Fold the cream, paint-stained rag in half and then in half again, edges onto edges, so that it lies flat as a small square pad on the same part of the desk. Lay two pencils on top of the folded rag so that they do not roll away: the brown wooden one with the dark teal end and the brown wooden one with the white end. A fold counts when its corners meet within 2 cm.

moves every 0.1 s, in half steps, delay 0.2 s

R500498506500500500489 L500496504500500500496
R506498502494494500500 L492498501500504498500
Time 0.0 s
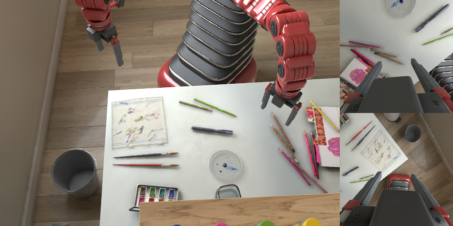C560 R445711425500600500427500568080e455638474 L573743387500600500427500569080e566681435

R508506503490486503500e492478523 L478500498498512496500
R509516507484480505500e487484537 L464502497498520496500
R509522511484478505500e487500543 L458504495498524494500
R511526511482476505480e483526549 L458504495498524494495
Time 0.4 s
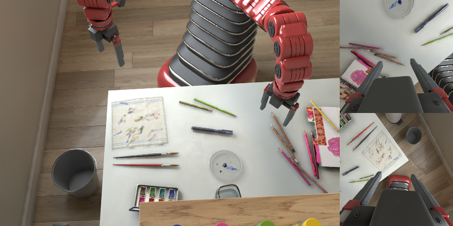C560 R446712425499600497424501565080e454637475 L570744386501600500430501571076e565681435

R511520507484478503500e481538543 L462504495498522494500
R511516507488484503500e486538533 L470502496498516496500
R506510506492488501500e487530521 L478500498498512498500
R506506502492490501500e491524517 L482498497498510498500
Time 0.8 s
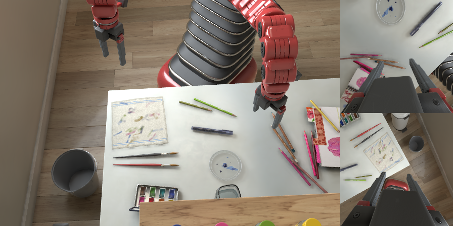C560 R447716426496599488416503554058e452638483 L564745385505600498440504580071e561684435

R504504502492492501500 L484498499498510498500
R504506504494492500500 L482500499498510498500
R502506506494492502500e495524512 L482500499500510498500
R502506506494492502500 L482500499500510498500
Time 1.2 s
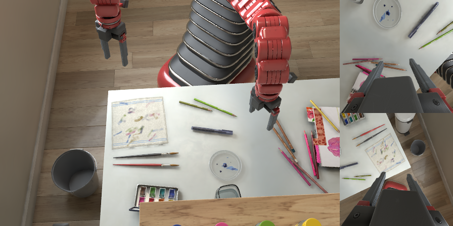C560 R448718426496599483413505550058e451643486 L561745384506600497445506584071e559685435

R504506504494492502500 L482500499500510498500
R504506502494492500500e497526510 L482498499498510498500e488504499
R504506504494492502500 L484498499498510498500
R504506504494492500500 L484500499498510498500
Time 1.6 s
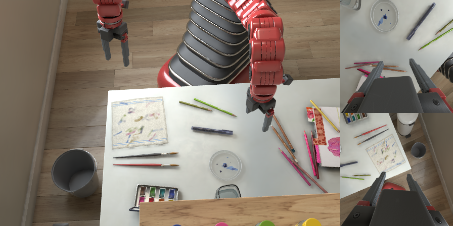C560 R449719426496598480411505545058e450646489 L558746384507600497450506587071e557685435

R510498497492490503500 L482500499500508498500
R524476472486480505500e526564494 L482500499500508498500e483506493
R527466460482478505500e551594484 L482500499500508496500e480508495
R514482475e571624483 L484500499498510496500e484508499
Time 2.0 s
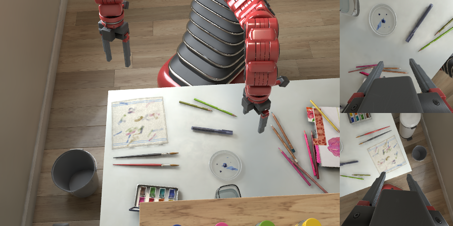C560 R450720425496597476409506540058e450649491 L555746383508600496455507589071e555686434

R485526521496500500494e581636488 L480502499498512496495
R479576544498500500500e593638507 L445506494497530492500
R493606541492490503489e597634517 L403512489495554488490
R505620520484478507500e588628522 L367520485495572482500e392528506
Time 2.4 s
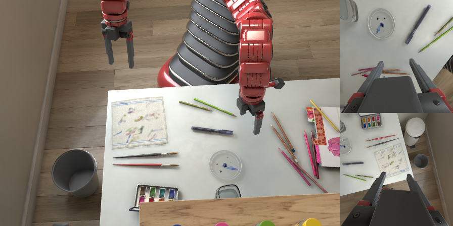C560 R452718422497595469405507532058e459664490 L552747382510599494461509592071e553687434

R511626507483472509495e570622527 L355524484493578480495e379528513
R510630499481470511500e548618533 L351528489493580480500e373522521
R512630497479468512495e531614538 L351530493493580480495e376522527
R514628495477468510500 L353532496493582480500e380526529
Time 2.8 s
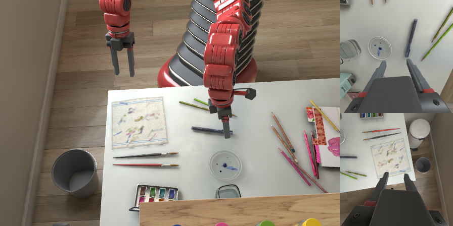C560 R452738425499592462402507520042e473686493 L531751379515598487500514599056e538691434

R514626493477470510495 L356534500492582478495
R514620495479472510500 L356534500491582481500
R512610495480474507500 L356536502491582481495
R508574497484482505500 L360538504491580481500
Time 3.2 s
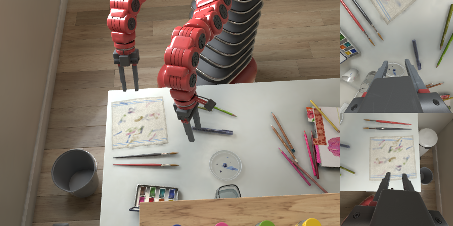C560 R454759423502587451400503501032e477703500 L506756378518595475547514587046e518695439

R506542500 L362542508491580481495
L364542510491582481500
R502500502498498500500 L370544511493582480496
L380542510493576482500
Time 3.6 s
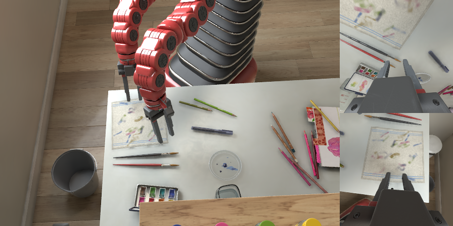C560 R456772423505583445400500491032e476713505 L482763378514592464582510556036e501699445

L393538512493568484500
L426526509493546490500
L460510505496526496500
hold
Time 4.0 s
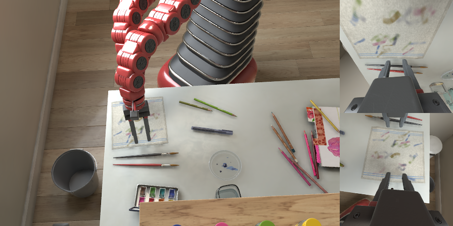C560 R456772423505583444400500491032e476714505 L463771380507590456599501516032e487700450

hold
hold
hold
hold
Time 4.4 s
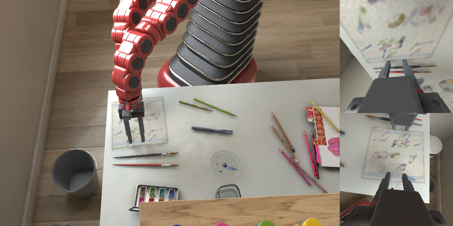C560 R456772423505583444400500491032e476714505 L459772380504589455600500509032e485700452

hold
R500494502 L504494502
hold
hold
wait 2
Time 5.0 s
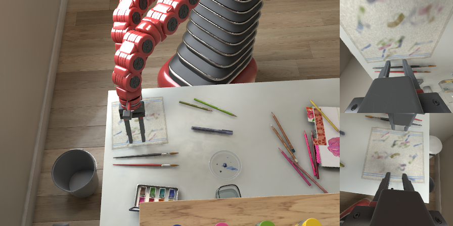C560 R456772423505583444400500491032e476713505 L460772380504589455600500509032e486701452

R502510502 L500508502
R504520502 L500518504
R502524502 L502524504
R500520500 L502520504
hold
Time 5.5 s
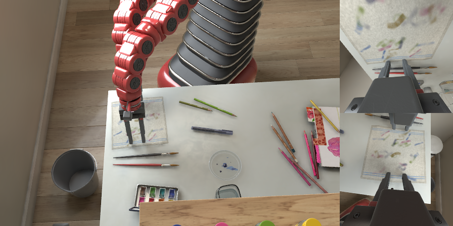C560 R456774423505583444400500490032e476714505 L460774380504589455600500509032e485701451

R502506502500502500500
hold
hold
L502506504
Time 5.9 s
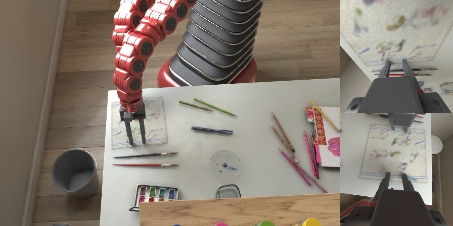C560 R456775422505583444400500491032e475715505 L460775380504589454600500509032e484700451

hold
R502504504502498500490 L502508504502500500490
R502502506502498500490 L502512506502500500490
R502502506502500500490 L502514506502500500490
R502502506502500500490 L503514508500500498490
R500502506500500500490 L503514510502500498490
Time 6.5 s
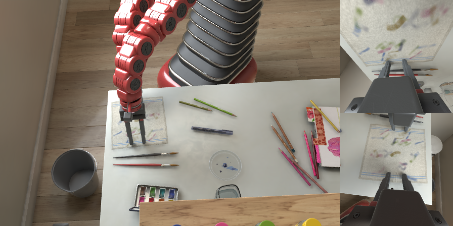C560 R456775423505583444400500491024e475715505 L459775380504589454600501509026e484700451

R500502506500500500493 L503514512502500500490
R500502506500500500494 L505514510502500500493
R500502506 L505514512502500500494
R500502506
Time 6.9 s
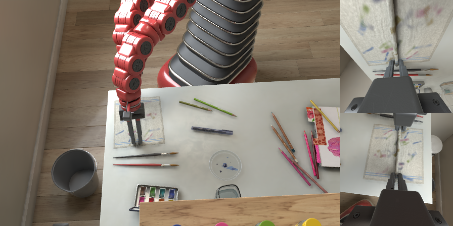C560 R456775423505582444400500491007e476716506 L459775381504589454600500509013e484701452

hold
R500502502502500500500
hold
hold
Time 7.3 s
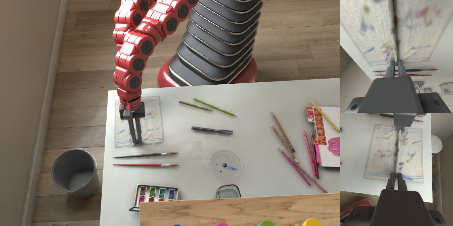C560 R456775424505582443400500491007e476716506 L459775381504588453600501509008e485702453

hold
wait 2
R494480500501500512500 L500494504503498512500e512492503
R486456501498498526500 L492470503502498524500
R478434500497498538500 L482444499501498536500
